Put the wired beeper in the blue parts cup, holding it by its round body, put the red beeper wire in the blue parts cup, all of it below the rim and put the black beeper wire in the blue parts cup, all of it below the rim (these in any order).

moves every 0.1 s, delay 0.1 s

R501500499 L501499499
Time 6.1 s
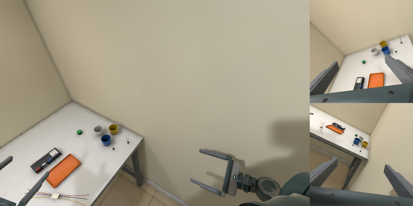C542 R546670331418529550542470586128e619630217 L382638314506534594588543479128e346591176

R501502499 L501501499
R501507499e500508500 L501507499e500508500
R500515500e500516500 L501515500e500516500
R500523500e500523500 L501523500e500524500
R500528500e498527500 L501528500e502528500
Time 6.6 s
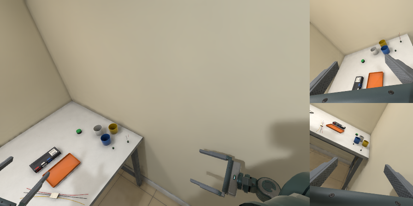C542 R546671331418529550542470586128e618629217 L382639314506534594588543479128e346591176

R501529500e498527500 L501529499e502529499
R501527499e499526500 L501526499e501527499
R501525499e500525500 L500525499e500526500
R501524499e500525500 L500524500e500525500
R500524500e500525500 L500524500e500525500
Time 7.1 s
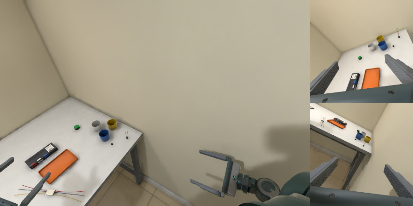C542 R546672331418529550542471586128e618630217 L382640314506534594588543479128e347592176

R500524500e500525500 L501523500e500524500
R500524500e500524500 L501523499e499524500
R501523499e501524500 L501522499e499523500
R501520499e503522500 L501519499e498520501
R501513499e504517500 L501513500e497515501
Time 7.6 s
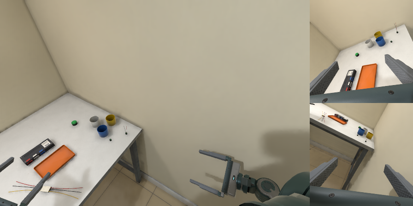C542 R546672331418529550542471586128e618630217 L382640314506534594588543479128e347592176

L501505500
hold
hold
hold
hold
R496499502 L508504507498500499495
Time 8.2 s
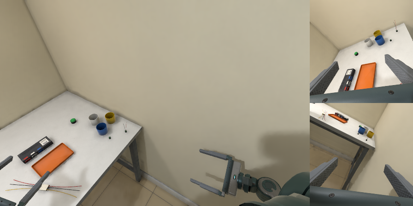C542 R546670331418529550542470586128e619630217 L382638314506534594588543479128e346591176

R491497504499499501496 L518508516496499498487
R485494507498499502500 L529511528494499497500e503531537
R481493509498499502493 L538514535491499496491e507540549
R479492510498499502500 L545515539490499495500e510542558
R478492510498499502497 L547515539489499494491e514541563
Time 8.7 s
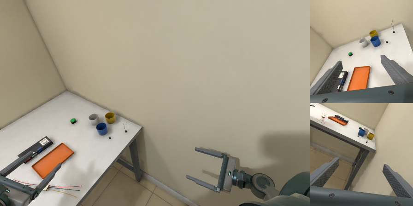C542 R540668333417529548542473587121e619631221 L393643325506541591590537477106e347601187

R478492510497499502500 L547514539489499495500e517538565
R478492509497498502497 L547514538489499495492e521535566
R478491509 L547513538490499495500
R479491508498498502497 L547513538490498495491
R478491509498499502500 L547513538490498495500
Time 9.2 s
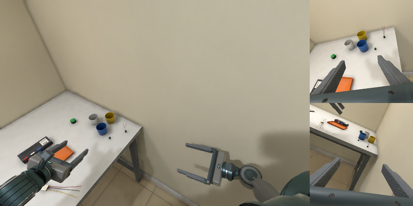C542 R529665338416528546540478589112e621634230 L414650342509555583593525474080e355618216

R478491509497499502497 L546514538490498494492
R478491509497499502500 L545515538490499494500
R478491509498498502497 L544516538490499494491e538512558
R477492508498498502500 L543517539490499495500e541510555
R477491509498498502500 L543519539490498495491e543508553
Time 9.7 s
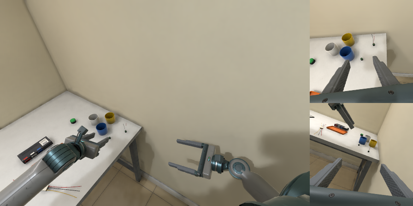C542 R519661342414527543539483590106e620637239 L434657360512566574595513473063e370627244

R477491509497499502500 L540522539490498495500e542504550
R479491509497499502496 L535526538490498495496e540501545
R482493506 L526525532492499496500e533500534
R486494504499499501500 L516521524494499497500
R491496502 L507513512
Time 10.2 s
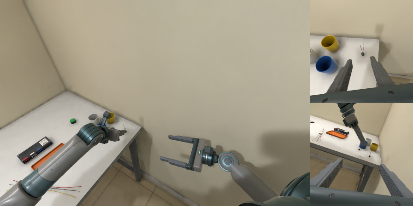C542 R510658346412526540538487592102e616640247 L450668377515576563597502474050e388629265

hold
L500500499500500499500
hold
hold
hold
hold
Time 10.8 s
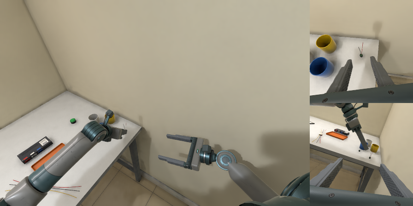C542 R508657347412526540538488592102e615641249 L451671380516577562597500475050e392629268

R499498498
L499498498
hold
hold
hold
L502511510500500500496
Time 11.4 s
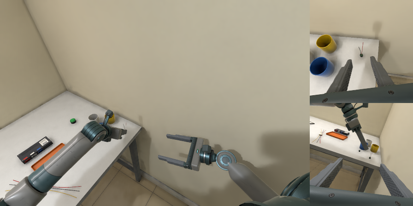C542 R508657347412526540538488592102e615641249 L451671379516577562597500475050e392629268

L504523521500500500490
L506531527e518494519
L506532527501500500492e517492520
L505527522
R499499498 L504521517501500500494
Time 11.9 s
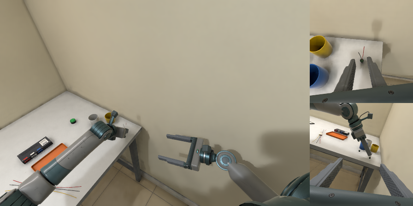C542 R508658347412526540538488592102e614641249 L453682389516577562597500475032e397627274

L502513510
L501508506
hold
hold
L500499499
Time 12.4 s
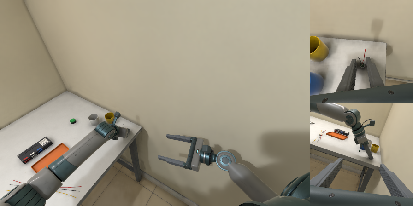C542 R508657347412526540538488592102e614641249 L454687394516577562597500475026e402627277

L500499499500500500481
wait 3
L500499499500500500496
hold
hold
R487497504499499501497 L499492496499500499500
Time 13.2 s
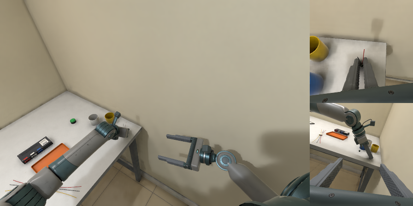C542 R508657347412526540538488592102e615641249 L454687394516577562597500475011e402627278

R474496509498499501492 L497486493499501497500
R456494516497498502500 L492481487498501496500
R445492520496498502495 L488480480497501495500
R438491522496498503500 L486481474496501494500
R438491523496498503495 L484484471496502494500
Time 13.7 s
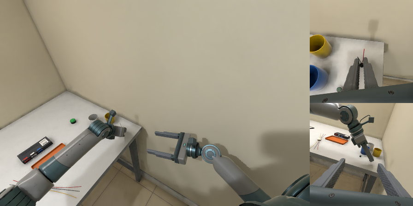C542 R492656353410525536536493593089e605647259 L451681388520578560596495474011e396625275

R438491522496498503500 L483487469496502494500
R438491523496498503495 L483489468496502494500
R437491523495498503500 L483490468496501494500
R438491523495498503496 L484490470496501494500e475498477
R440491522496498503500 L486490474497501495500e479498480
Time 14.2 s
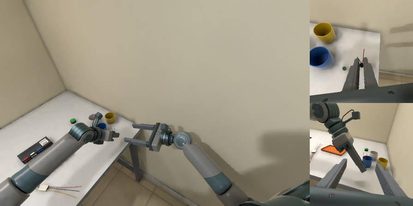C542 R464652364408522531533501595075e580655276 L444676375529579555595484473011e383623266

R442492521496498503500 L489490479498502496500e484497485
R446498519 L494493487
R450504516 L499496493499501499500
R462507511 L500498497
R475506508 L500496497
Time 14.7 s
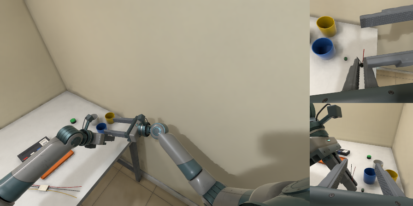C542 R438652373406521528530507595075e557655289 L441673368533579552594479471011e376623259

R490507506 L497489493
R499508506 L494482488
R505510507 L491475483
R507511508 L489473481
R506511507 L490474483
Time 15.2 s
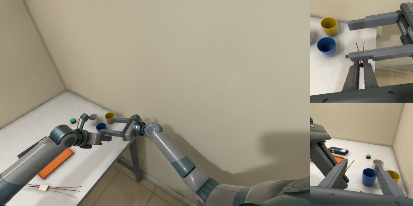C542 R435656377406521528530506595075e551654292 L438667364533579552594479472011e373621257

R505510505 L492477487
R504509501 L495477494
R503509498 L497477500
R502507496 L499481506
R501504495 L501487509
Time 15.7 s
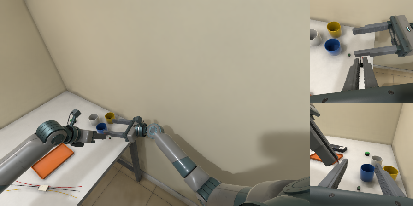C542 R436660378406521528530506595075e552654292 L435656360533579552594479472011e367616255

R500501496
hold
L501499500
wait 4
L502499499
R502499499
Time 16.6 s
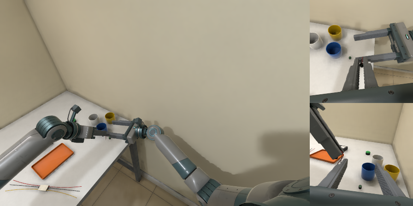C542 R436661377406521528530506595075e552654291 L435654363533579552594479471011e367614257

hold
L501499500
hold
hold
hold
R508496502 L499501490
